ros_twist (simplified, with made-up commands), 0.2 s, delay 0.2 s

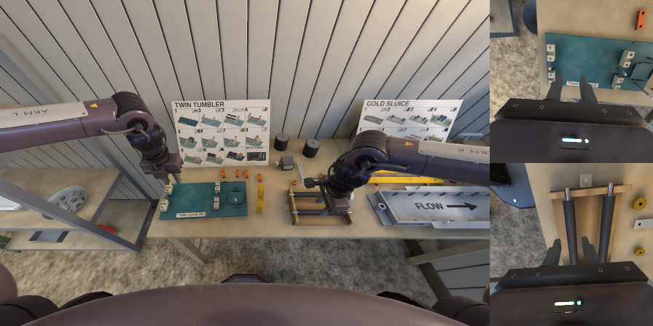R 383 -270 85, 0 1 -100, 100 0 0, 38. L 458 257 137, 0 0 -100, 4 -100 0, 30. Base. Head 0 50. Camera 133 0 626, 64 0 -77, 0 -100 0

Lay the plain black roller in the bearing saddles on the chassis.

right_twist: {linear: {x: 0.000, y: 0.000, z: -0.011}, angular: {x: 0.00, y: 0.00, z: 0.00}}
right_gripper: {position: 0.038}
left_twist: {linear: {x: 0.000, y: 0.000, z: 0.000}, angular: {x: 0.00, y: 0.00, z: 0.00}}
left_gripper: {position: 0.030}
cmd_vel: {linear: {x: 0.000, y: 0.000}, angular: {z: 0.00}}
head: {pan: 0.00, tilt: 0.00}
